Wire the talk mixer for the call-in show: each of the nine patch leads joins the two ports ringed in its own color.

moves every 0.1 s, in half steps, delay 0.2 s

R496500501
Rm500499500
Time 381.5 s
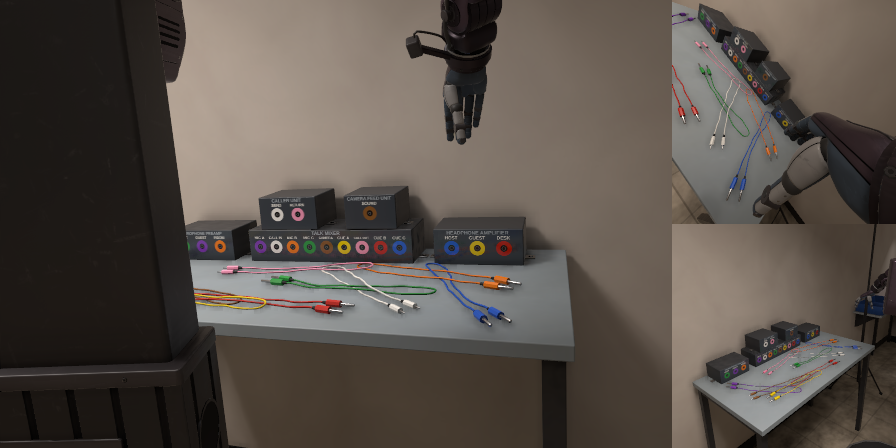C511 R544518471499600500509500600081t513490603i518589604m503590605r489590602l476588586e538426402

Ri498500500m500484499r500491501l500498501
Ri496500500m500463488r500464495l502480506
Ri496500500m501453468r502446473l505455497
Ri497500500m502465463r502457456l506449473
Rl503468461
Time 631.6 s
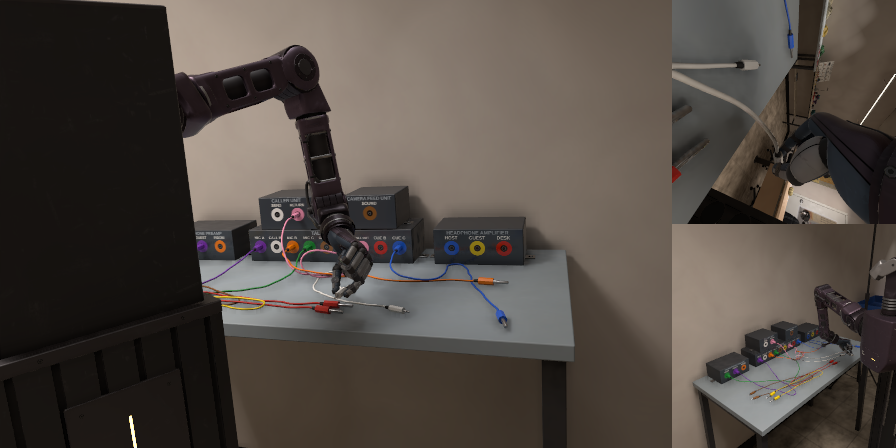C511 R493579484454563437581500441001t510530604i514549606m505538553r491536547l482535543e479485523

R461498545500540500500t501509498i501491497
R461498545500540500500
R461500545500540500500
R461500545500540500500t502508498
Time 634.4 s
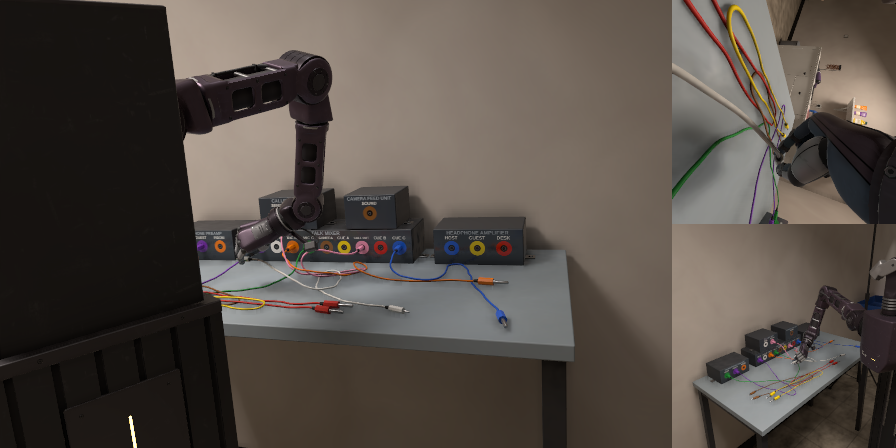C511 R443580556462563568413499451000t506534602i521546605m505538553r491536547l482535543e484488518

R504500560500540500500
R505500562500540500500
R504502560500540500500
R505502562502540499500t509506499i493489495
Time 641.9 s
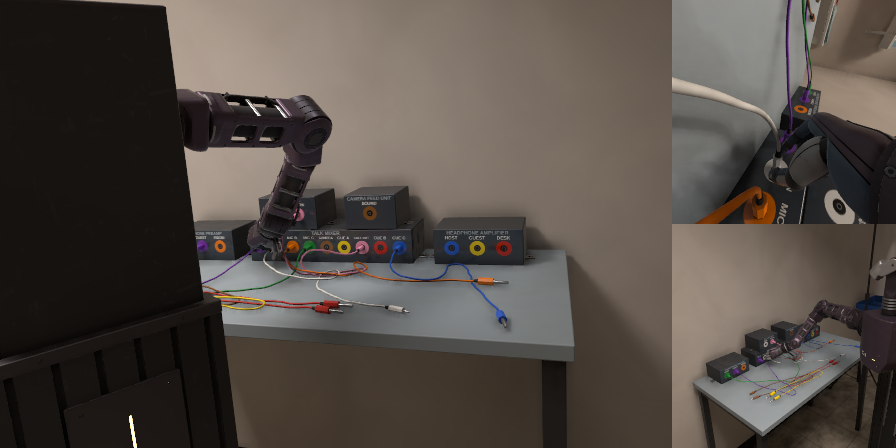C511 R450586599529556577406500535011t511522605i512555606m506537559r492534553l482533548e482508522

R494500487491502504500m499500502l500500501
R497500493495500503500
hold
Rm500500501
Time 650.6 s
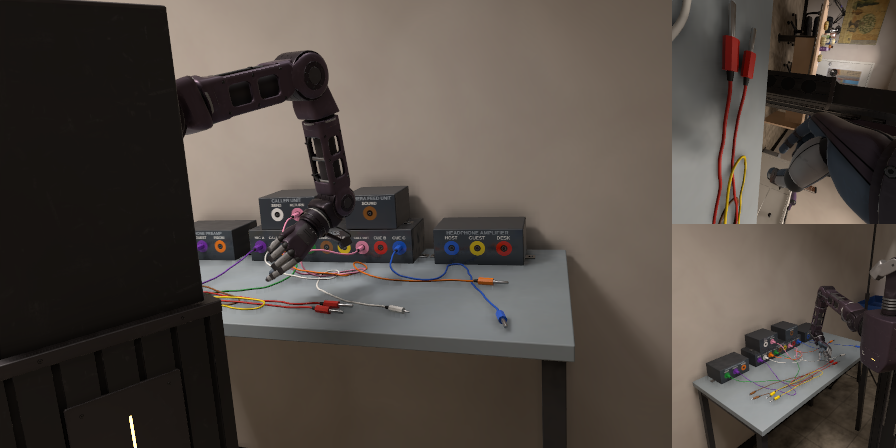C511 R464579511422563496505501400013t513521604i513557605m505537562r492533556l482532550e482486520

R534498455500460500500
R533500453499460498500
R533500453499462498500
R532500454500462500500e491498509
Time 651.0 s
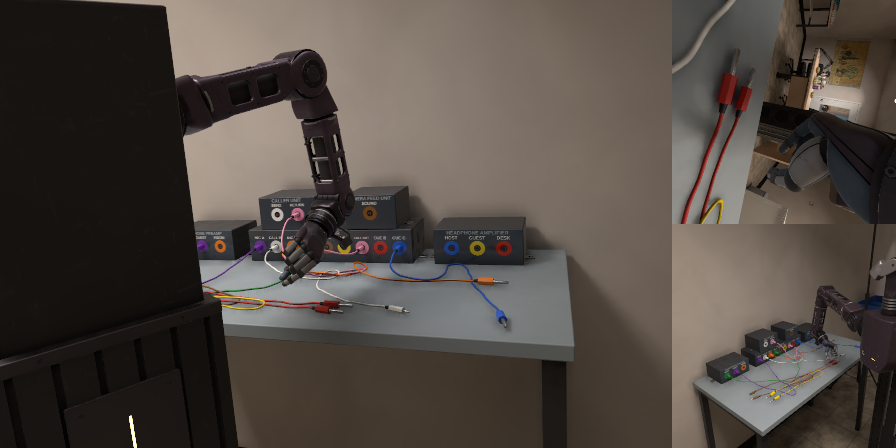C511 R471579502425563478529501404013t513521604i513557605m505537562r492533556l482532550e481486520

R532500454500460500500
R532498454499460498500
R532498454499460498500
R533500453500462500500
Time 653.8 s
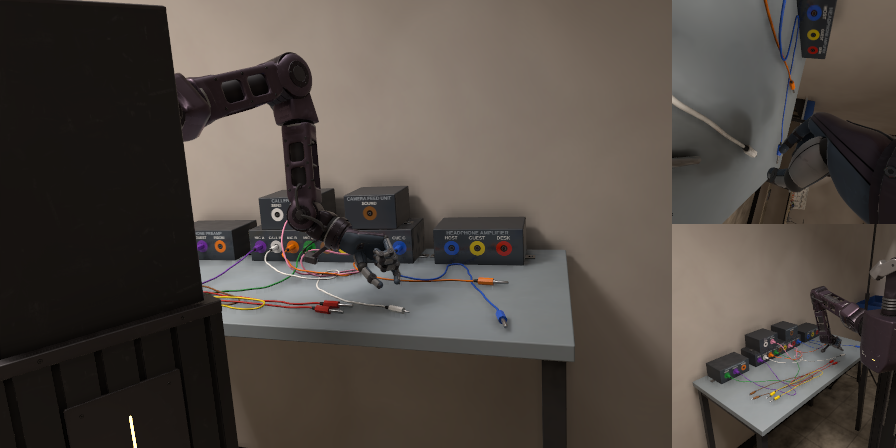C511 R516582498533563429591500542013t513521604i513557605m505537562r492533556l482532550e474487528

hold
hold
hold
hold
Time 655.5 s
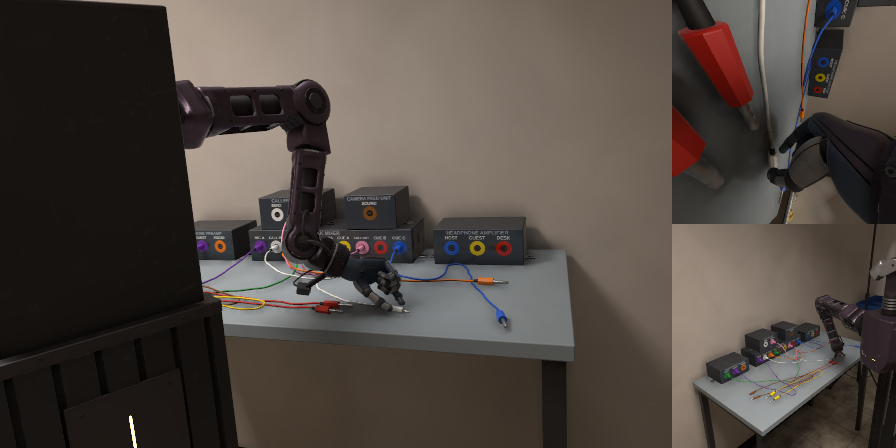C511 R518593496558563448567500574013t513521604i513557605m505537562r492533556l482532550e482502522

R497502499
hold
Rt500504500i500495500
hold
Ri501495500
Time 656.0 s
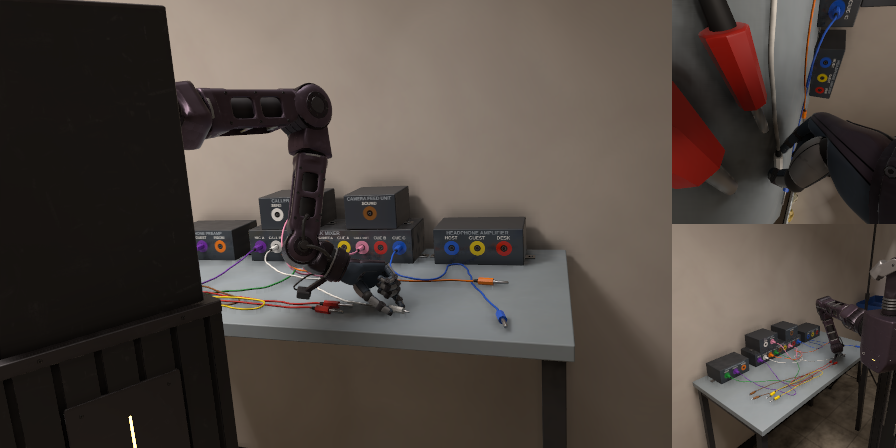C511 R518594496558563448567500575013t512522604i512558605m505537562r492533556l482532550e483502522

Rt501503501i501493500
Rt501503501i501493500
Rt500504500i501492499
Ri501494499
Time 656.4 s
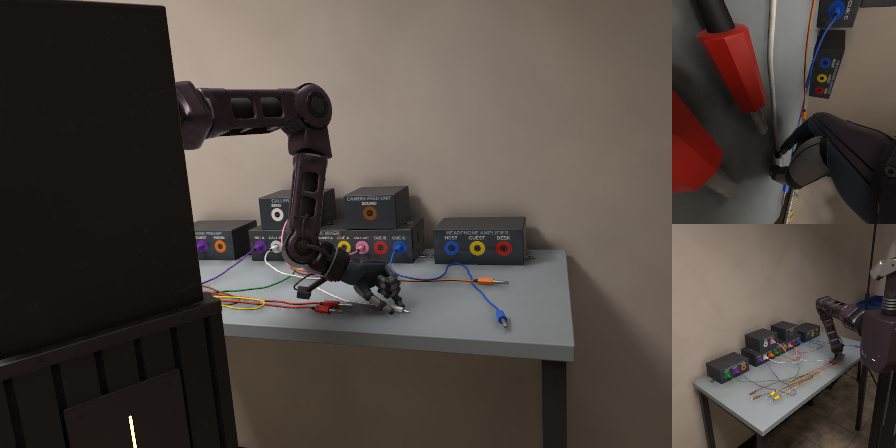C511 R518594496558563448567500575007t512526605i512555606m505537562r492533556l482532550e483502522

Rt501508497i502488496r500501499
Rt502514495i503481493m500500497r500500498l500500498
Rt502518493i504477491r500500497
Ri504479491l501500498
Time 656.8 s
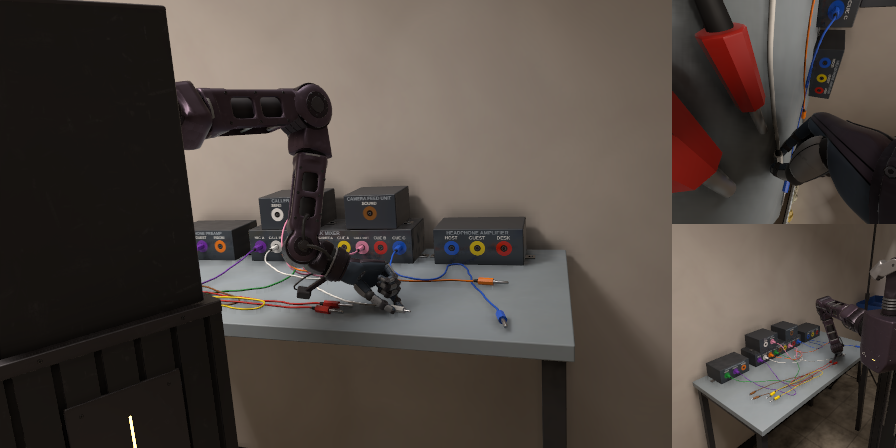C511 R518594496558562448567500575001t513530604i513551606m505537562r492534555l482532550e483502522

R496498497m500500497r500500498l501500498
R496490497r500500498
R497474499m500500497r500500498l500500498
R497462499t501512496i502486495m500500497r500500498l500500498
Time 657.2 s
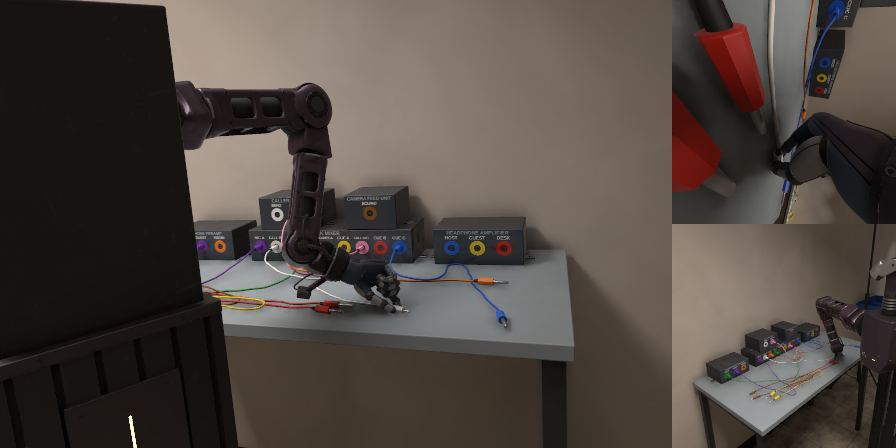C511 R518594496558563448567500574000t512530604i513549605m505537558r492533552l483532547e482502522

R497462499t501507497i501491497r500500498
R500470500m500500498r500500498l500501498
R498482501m500500498
Rt501508498m500501498r499501499
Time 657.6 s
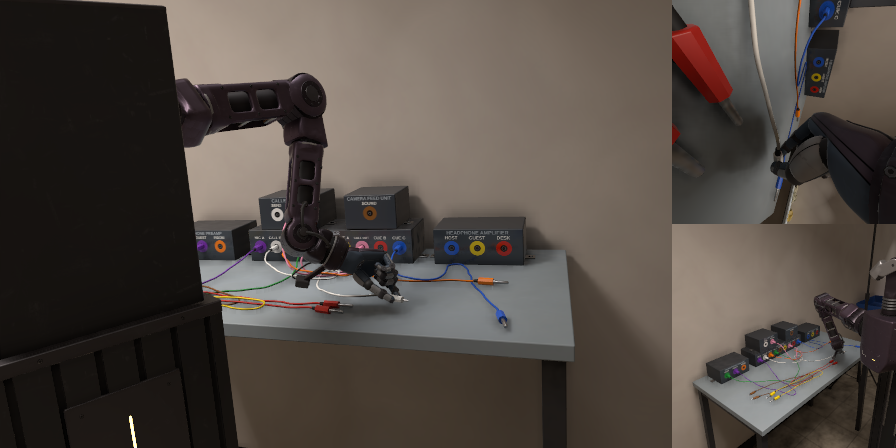C511 R518587496558563448567500575001t512530604i513549606m506537555r492533550l483533545e479496525

hold
hold
R499488498
R499474498t501509497r500501499l500501499
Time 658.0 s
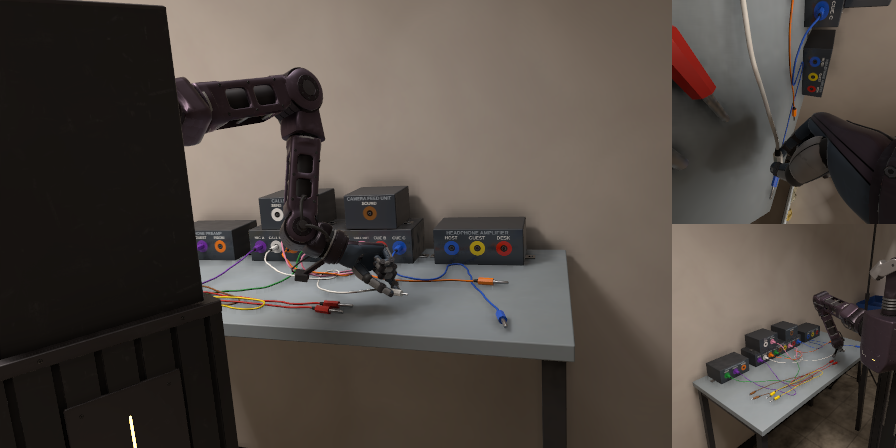C511 R518586496558563448567500574002t513529604i513549606m506538553r492534549l482534544e479495525

R498450501
R496432502
R497420499
R497422499
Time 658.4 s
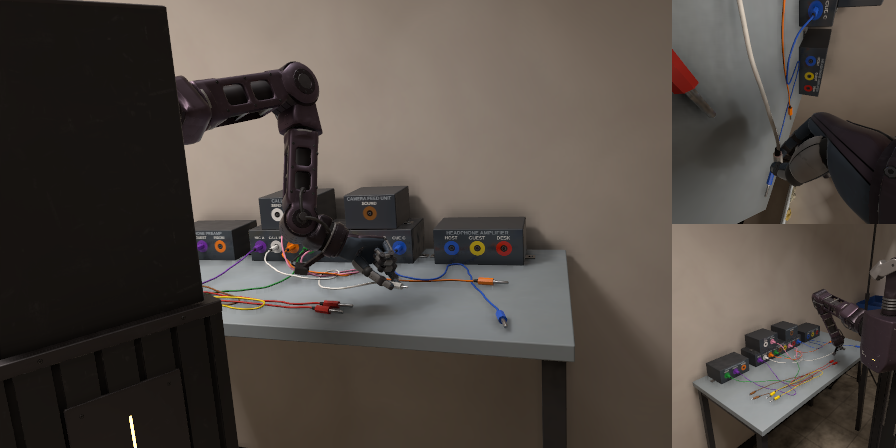C511 R518579496558563448567500575001t513530604i513549606m506538553r492535548l482534543e474487528

R499440498
R499460498e471472509
R499482498
hold
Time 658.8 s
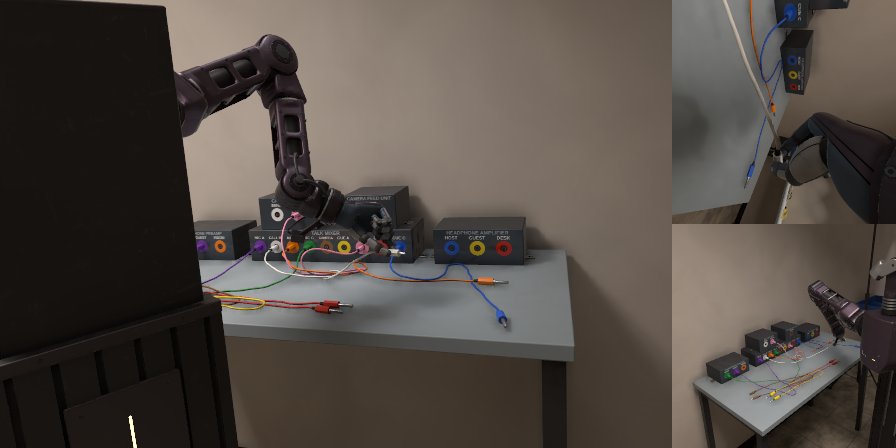C511 R518565496558563448567500574001t513530604i513549606m506538553r492535548l482535543e466477530

hold
R497498499
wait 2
R499498498500502500500
R498498496500504500500
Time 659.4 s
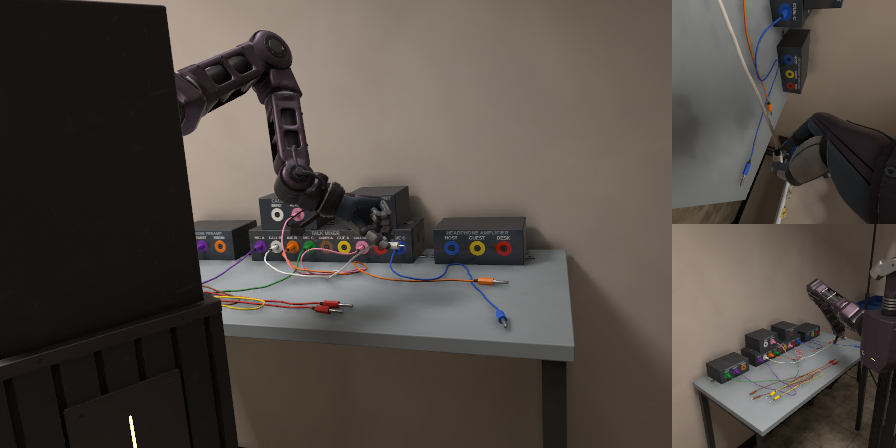C511 R518564496558563448567500574001t513530604i513549606m506538553r492535548l482535543e465477530

R497500493500508500500
R493500490500512500500
R492500488500516500500
R491498486500520500500e500492496
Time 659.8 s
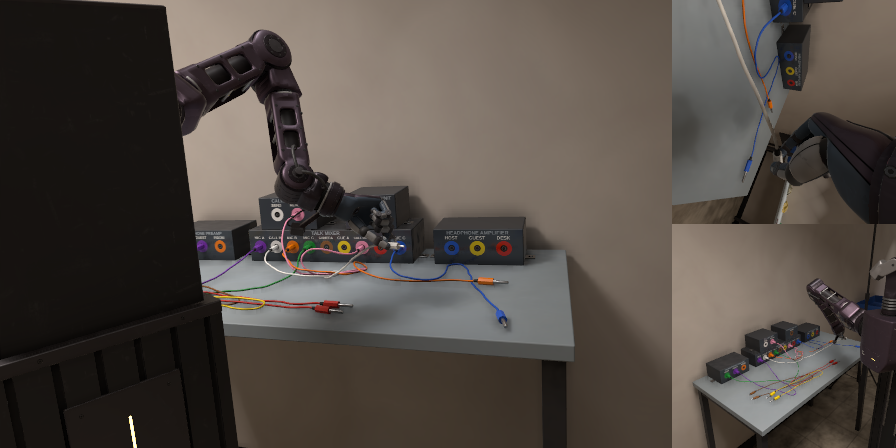C511 R517564495555563445571500571001t513530604i513549606m506538553r492535548l482535543e465476531

R489500485500522500500e502492495
R485500483500526500500e500492496
R484502481499528498500e499496498
R481504483500530500500e499496498
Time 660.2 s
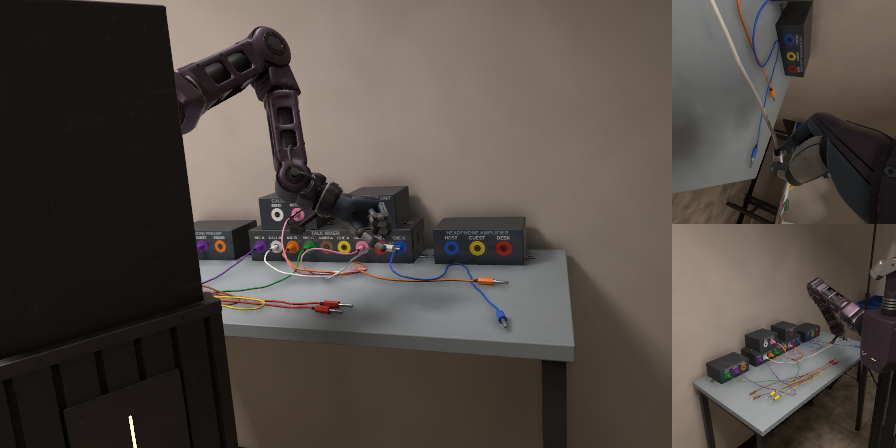C511 R515564492546563437581500559001t513530604i513549606m506538553r492535548l482535543e465475530

R478504482500530500500e499496498
R474504481500532500500e496498502
R471506481500534500500e498500501
R468508484500536500500
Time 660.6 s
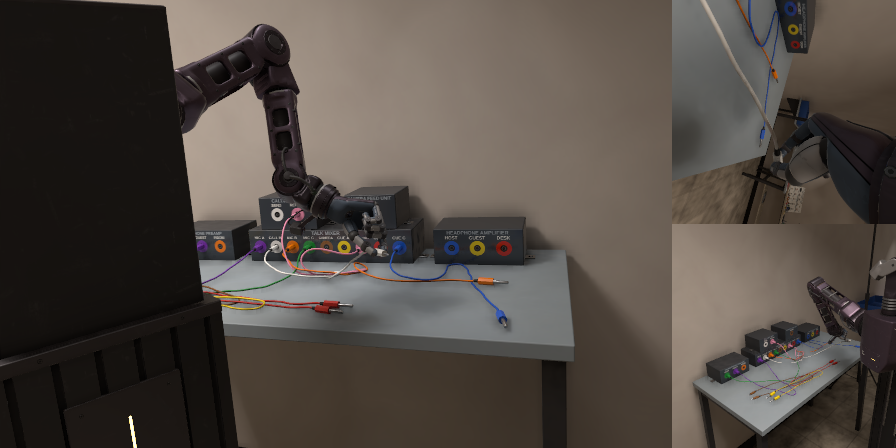C511 R510565488531563429592500540001t513530604i513549606m506538553r492535548l482535543e464474530

R465510486500538500500
R461510487500540500500
R457512489500542500500
R452514492500542500500
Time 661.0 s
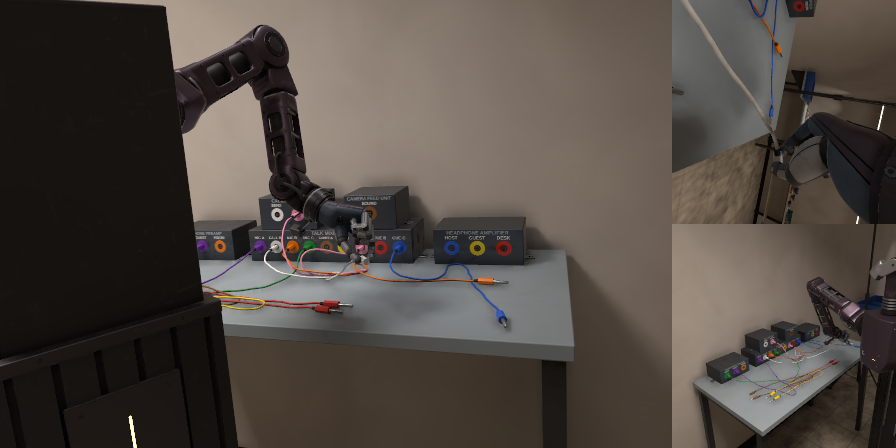C511 R503567485511563423599500515001t513530604i513549606m506538553r492535548l482535543e464474530

R449514495500544500500e506508499
R445514500500548500500e506510499
R439516507500552500500t502510497r500501499e507510501
R430518515500560500500t502512496i502488496l500501500e517512494
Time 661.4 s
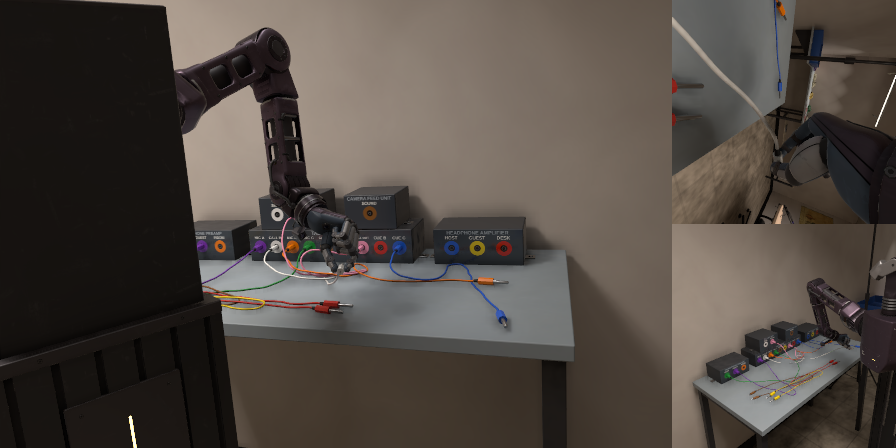C511 R492570484487563424599500483001t513530604i513549606m506538553r492535548l482535543e465476530

R423518525500566500500t502514495i502487495e535512481
R428514530501562502500t502515494i503485494r500501500e551514467
R444508526500550500500t502517494i503483493e556514460
R457506522500540500500t502518493i503481492e557512456
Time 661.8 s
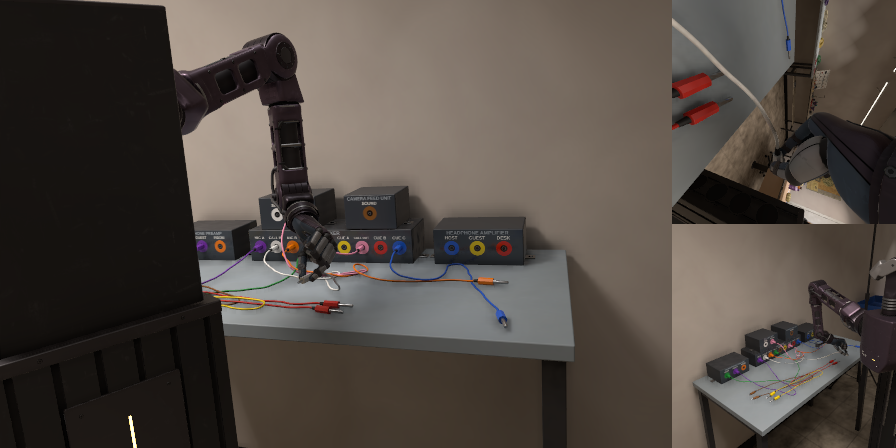C511 R477574489457563436583500444001t513530604i513549606m506538553r492536547l482535543e471478527

R466504521500532500500i503481492e551516458
R468504522500530500500t501512496i501486495e544518462
R470502521500528500500t502507498i497491497e538520464
R470502525500530500500t504507498e537522465
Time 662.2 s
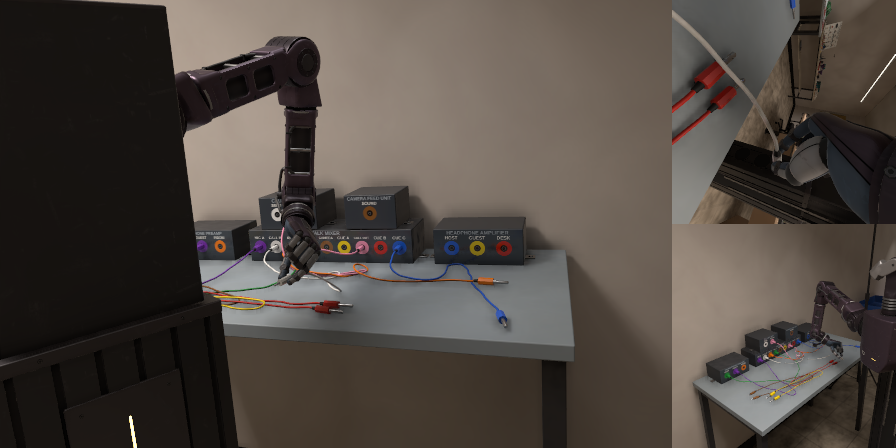C511 R469575494442563449566500425000t511531604i516549606m506538553r492536547l482535543e481480519

R464500532500536500500e532524469
R460500541500544500500i501491497e528524471
R459498548500548500500e528524469
R454496557500550500500e526526470
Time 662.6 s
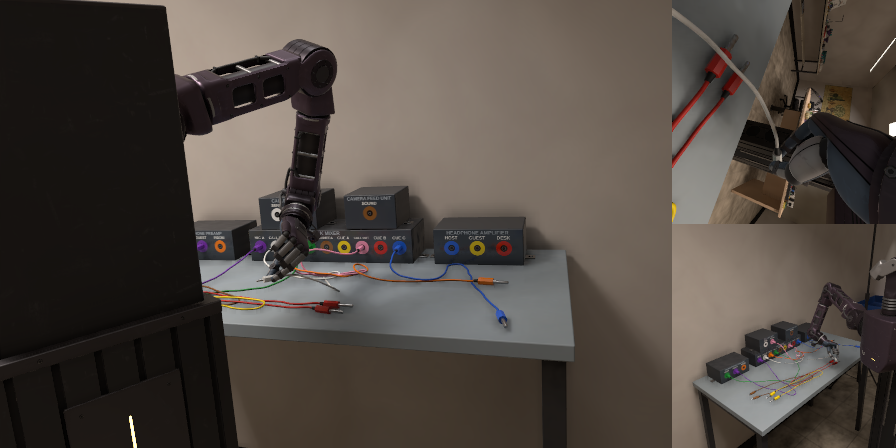C511 R462575501431563465545499411001t514530604i513550606m506538553r492536547l482535543e488485512

R443490580500560500500e523528474
R422476621503588501500t499508497e520520473
R411450659503616501500t499509497i502490497
R422426667500626500500t499511496i502488496
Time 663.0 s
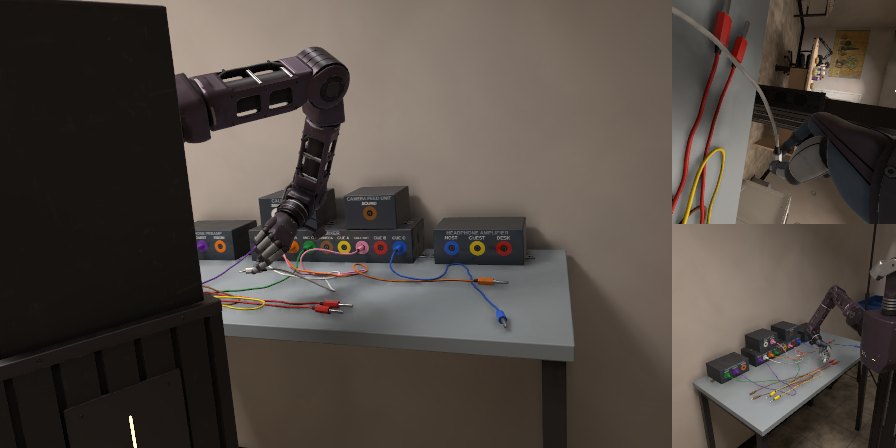C511 R450573519423564499502500400001t515530604i513549606m506538553r492536547l482535543e492490506

R445414645500618500500t500513495i502486495
R465414618503604501500t500515495i502484494e505450460
R481418595503590501500t501517494i503483493e501450464
R490422578502580499500t501518493i504481492e494448469
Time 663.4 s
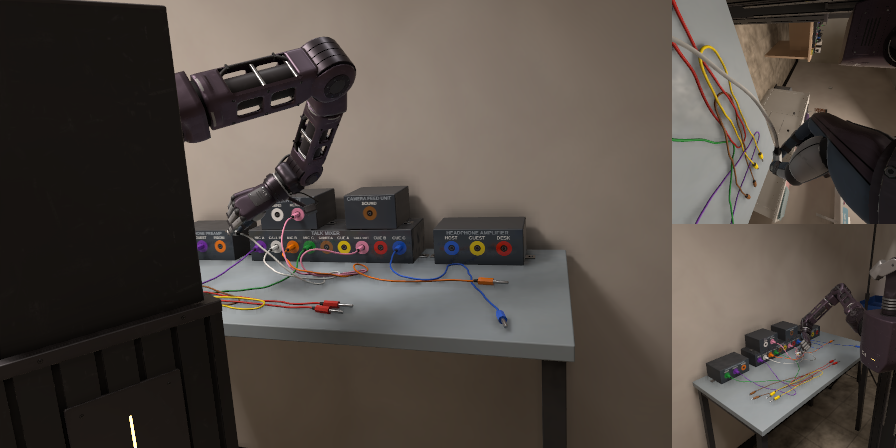C511 R438558551446564555428499430001t514530604i513549606m506538553r492536547l482535543e495483499

R498422565502574499500e491448471
R502426552502568499500e490452474
R504432542502562499500e493462475
R506440532502554499500e497476475
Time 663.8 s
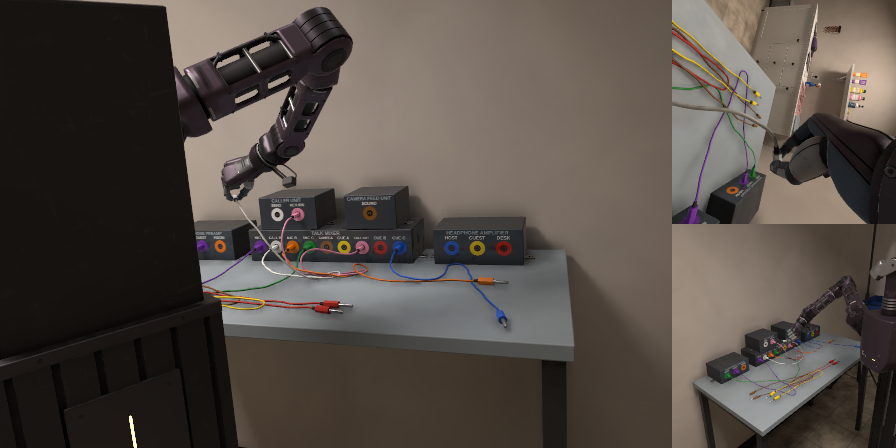C511 R439542566481564574403499476000t514531604i513549606m506538553r492536547l482535543e493473493

R507448523502546499500
R505454515502538499500t500516494i503483493
R502462510500532500500t501518493i504481492e509510482
R501468506500526500500t500516494i503483493e513516485
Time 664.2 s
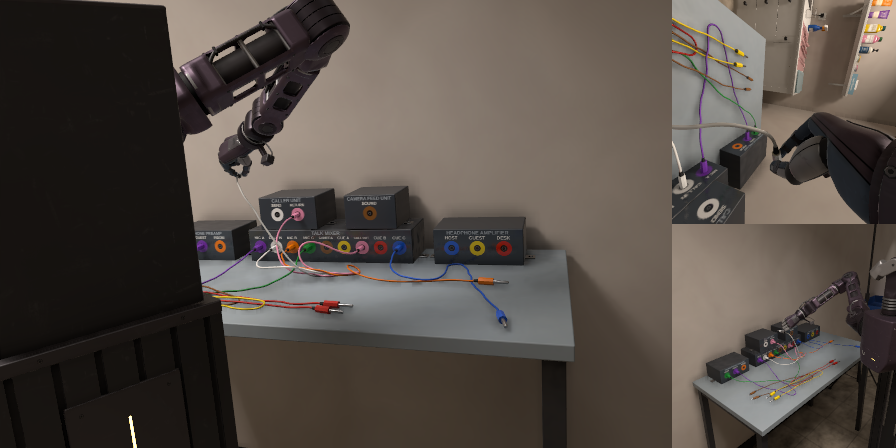C511 R442532571508564577401500510000t513530604i513549606m506538553r492536547l482535543e493469488

R501474502500522500500t501514495i503485494e513522490
R500476500502518499500t500508497i502491497e512522492
R499480498500516500500t500507497i501492497e509520496
R497484499500512500500t500508497e508518498
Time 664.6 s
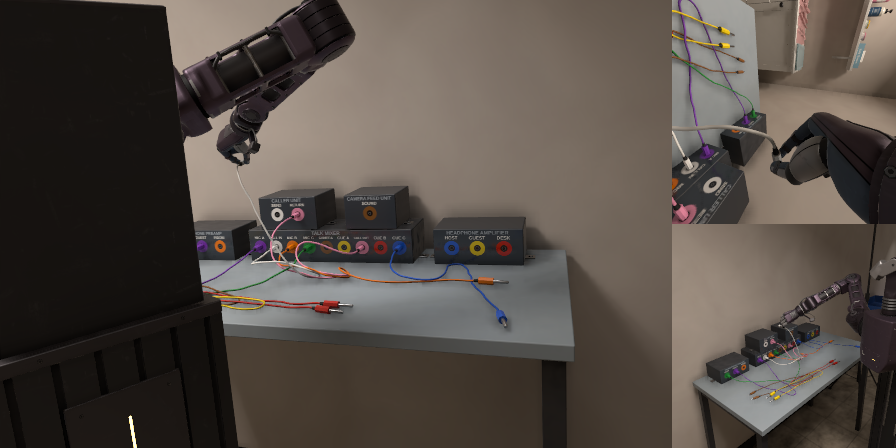C511 R443526572520564574404500527001t513530604i514549606m506538553r492536547l482535543e495473486

R497486499500510500500t501509497e506516499
R497490499500508500500e504512500
R497492499500506500500e503508501
R497494499
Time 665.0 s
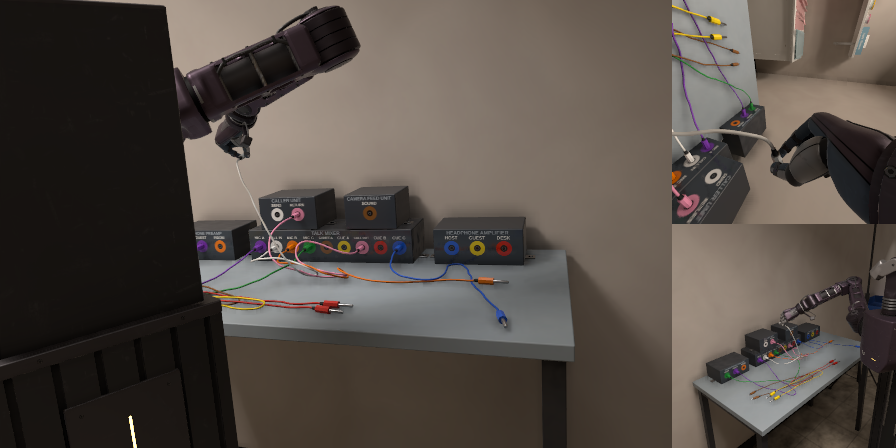C511 R443523572526564572406500535002t512529604i513549605m506538553r492536547l482535543e497476485

R497496499499502498500
hold
hold
hold
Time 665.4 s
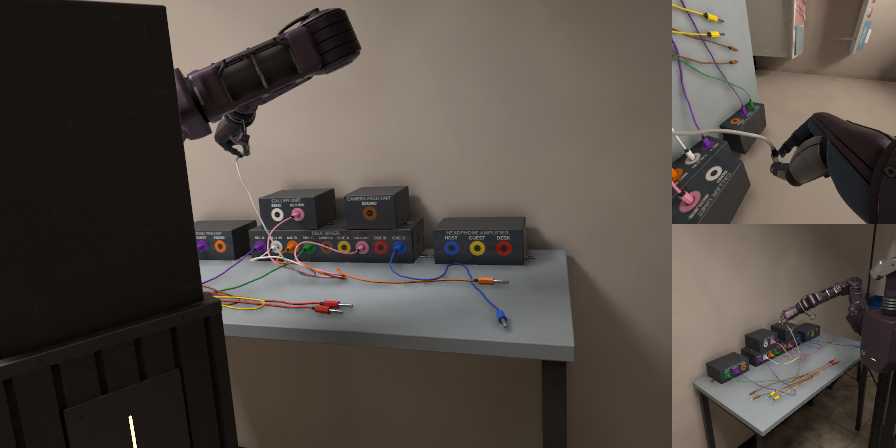C511 R443522572527564572407500536002t512529604i513549605m506538553r492536547l482535543e497476486

hold
hold
hold
R496502500
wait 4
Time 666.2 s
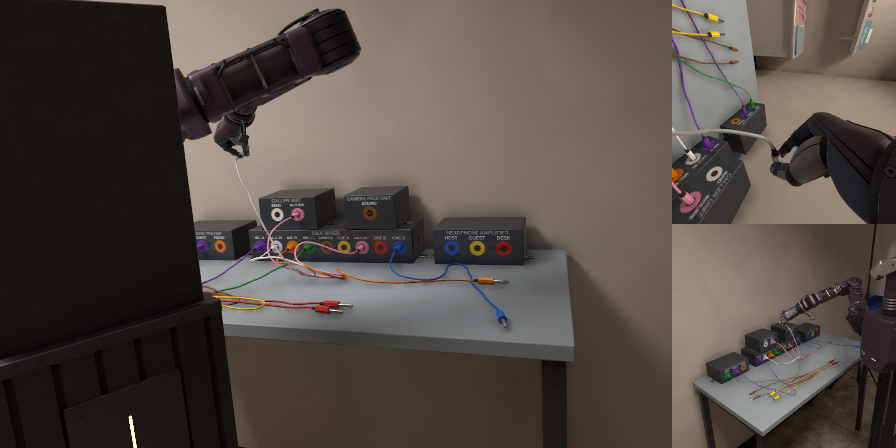C511 R443523572527564572407500536002t512529604i513549605m506538553r492536547l482535543e497477486

hold
R501510506
R504522514
R507544525
R510562535
R514576544
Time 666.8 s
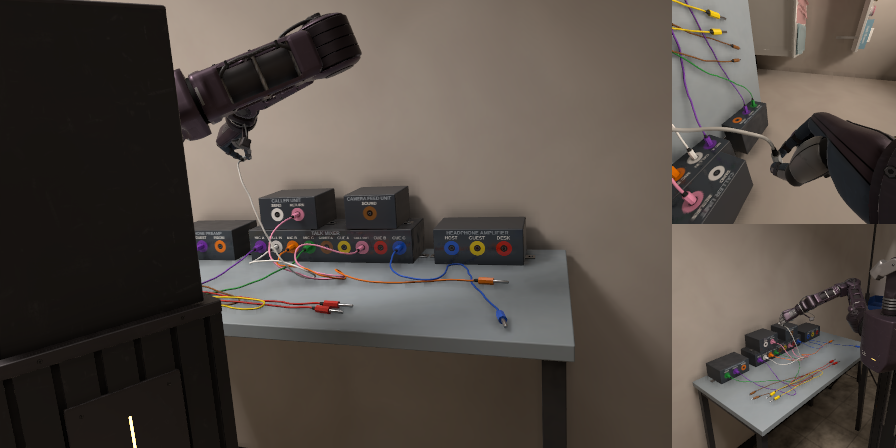C511 R444527575527564572407500536002t512529604i513549605m506538553r492536547l482535543e497480488

R515582546502500499500t502511497
R515586546t502513496i502489497
R515584546t502514495i502487496
R514582544t502515494i503484494
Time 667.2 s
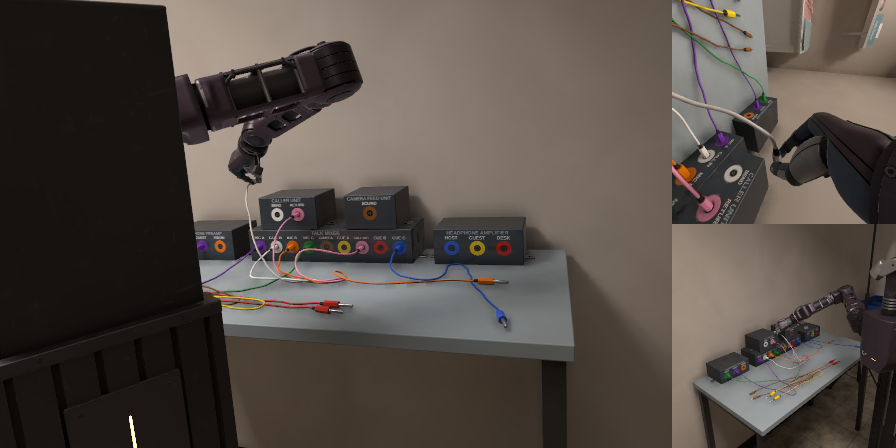C511 R448544584527564572406500535001t513530604i513550606m506538553r492536547l482535543e497491497

R513576542t502516493i503482492
R512564534t502518493i504480492
R508548527i504481492
R505532515
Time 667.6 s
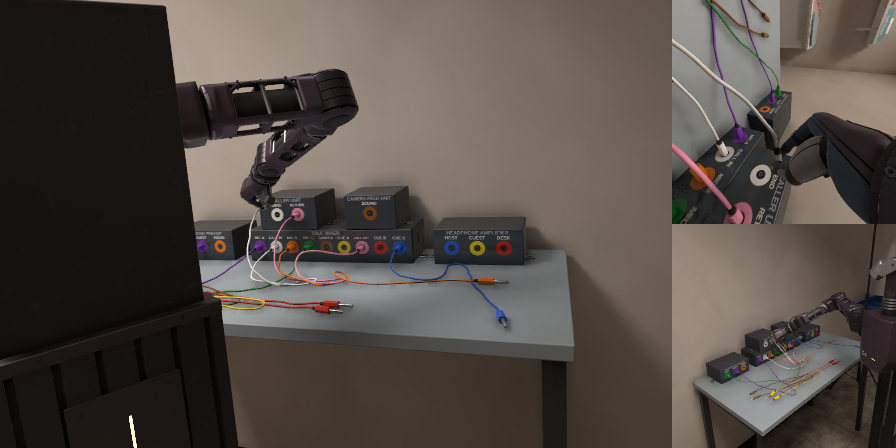C511 R451560593527564572406500535000t513530604i513549606m506538553r492536547l482535543e495500505

R502518508t501513495i502487495
Rt500508497i501492497
hold
hold
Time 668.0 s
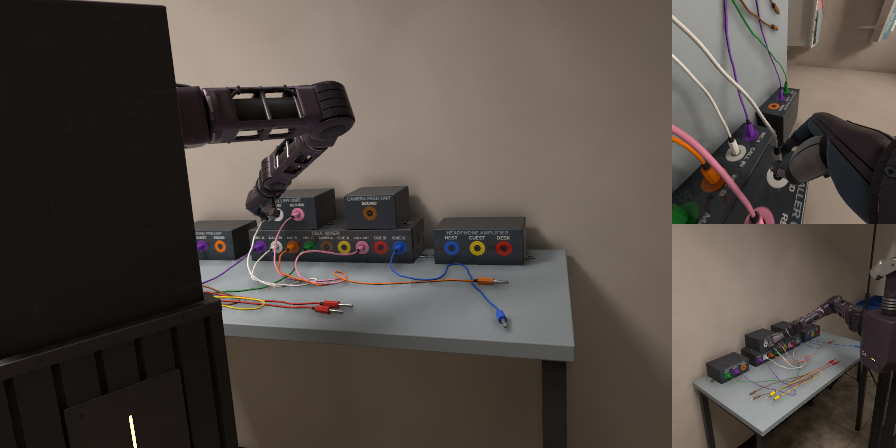C511 R452564595527564572406500535001t513530604i513550606m506538553r492536547l482535543e493503507

hold
R500500500
hold
hold
hold
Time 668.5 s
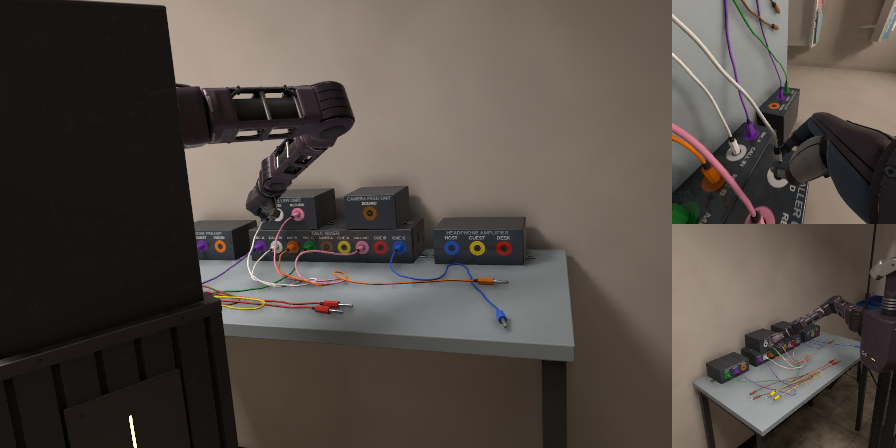C511 R452565595528564572407500536001t513530604i513550606m506538553r492536547l482535543e493503507

R499498498496498502500
R500498500493494503500
R500496500491492504500
R498496501491492504500
hold
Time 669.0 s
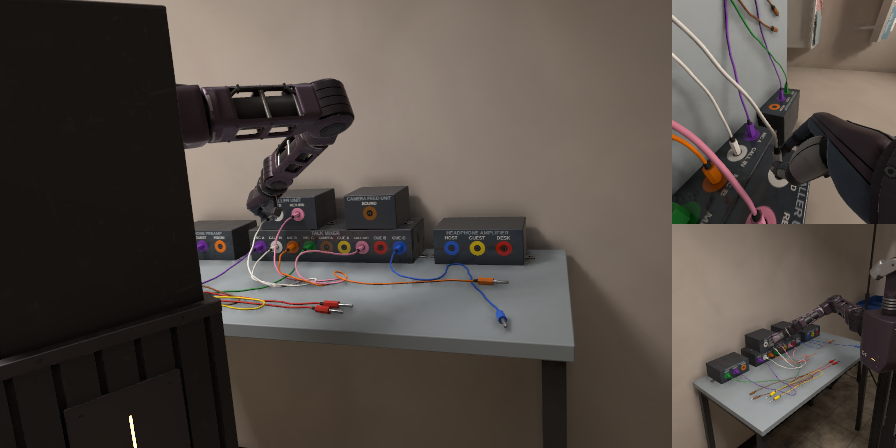C511 R453564595525566571406500533001t513530604i513550606m506538553r492536547l482535543e493500508

hold
hold
hold
hold
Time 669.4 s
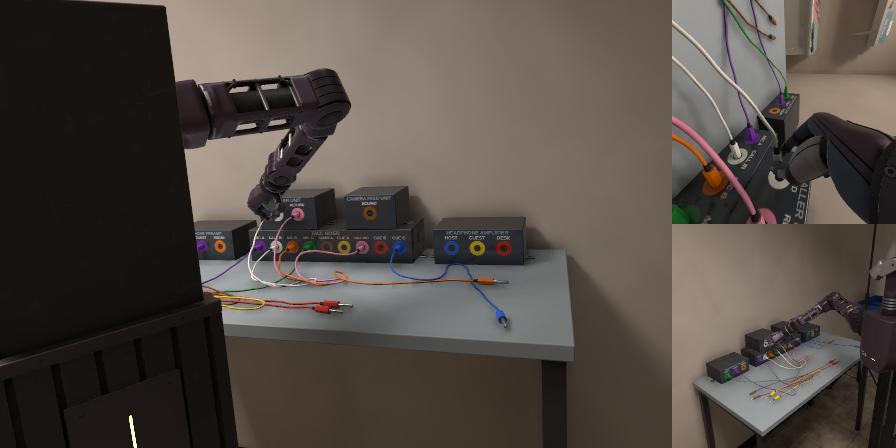C511 R452564596522569569405499531001t513530604i513550606m506538553r492536547l482535543e492498509

R499500503497498499500
R499498507
R500500509498498501500
R500498509
R502498508500498500500
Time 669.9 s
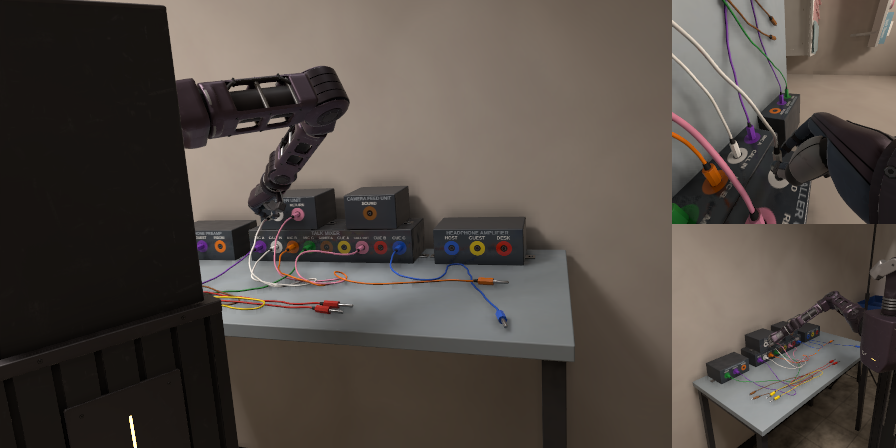C511 R453564597521570568405500530001t513530604i513550606m506538553r492536547l482535543e491496511

R501498506
hold
hold
R500500500
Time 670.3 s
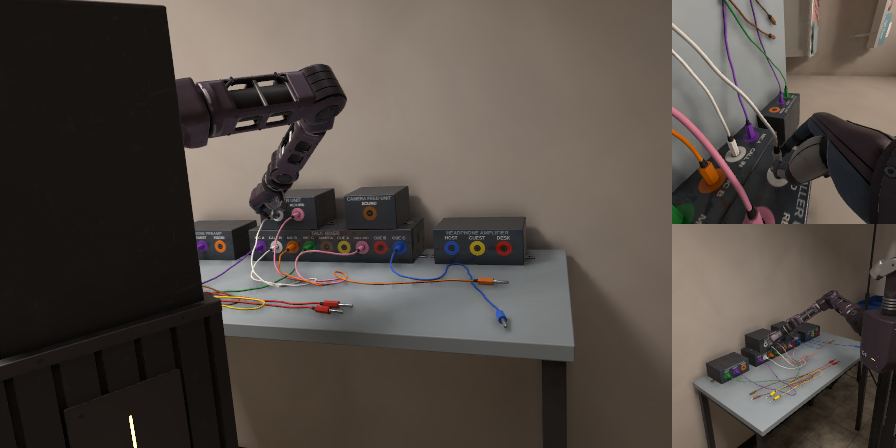C511 R453564598520570568404500529001t513530604i513550606m506538553r492536547l482535543e490495512

hold
hold
hold
R499500503t499509497i502488496
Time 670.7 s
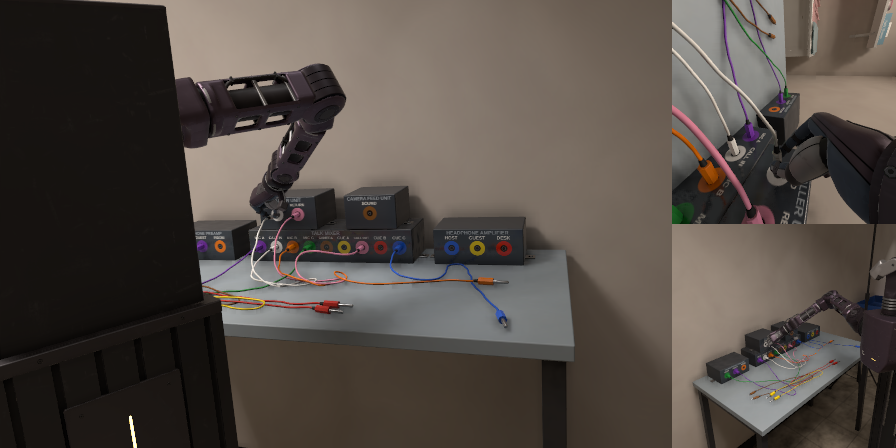C511 R453564598520570568404500529001t513530604i513550606m506538553r492536547l482535543e490496512

R503500505t499510497
R502502508t500513496i503485495
R502500510t500515494i503483493
R502502510t500518493i503481492
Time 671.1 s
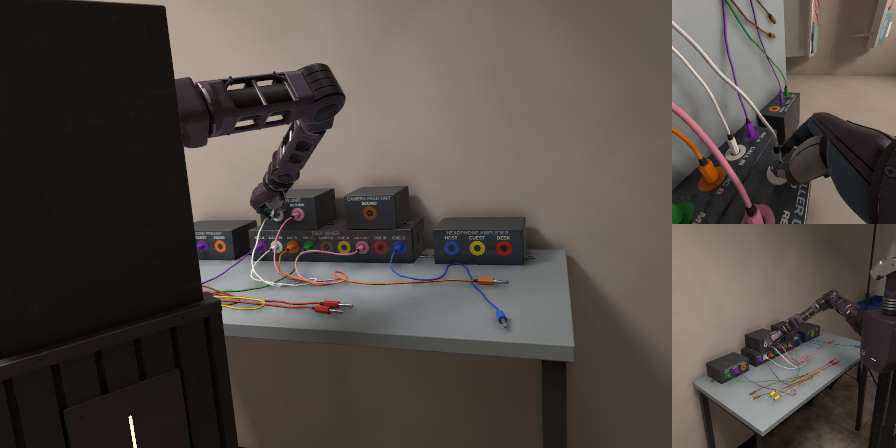C511 R453564599520570568404499529001t514531604i514550606m506538553r492536547l482535543e489495513

Rt500520491i503479490
Rt500522490i504476489
R499500503t501523489i504475488
hold
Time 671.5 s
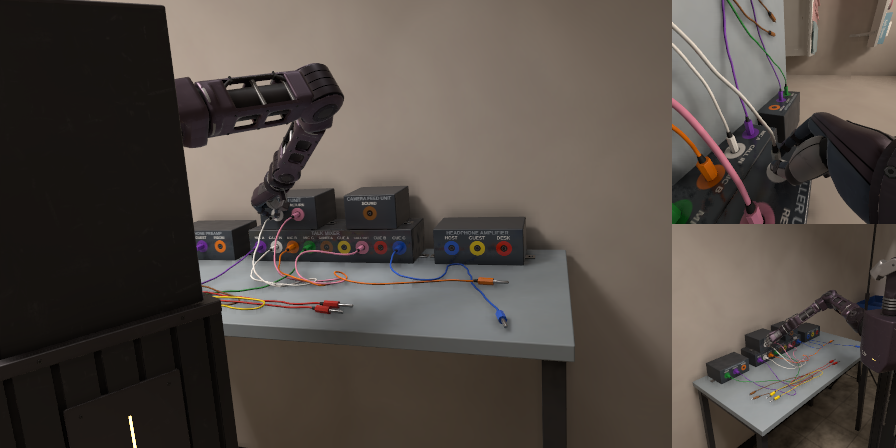C511 R454564600520570568404499529000t514531604i515549606m506538553r492536547l482535543e489495513

Rt501522490i504475488
hold
Rt501521491i505476489
Rt500520491i504477489
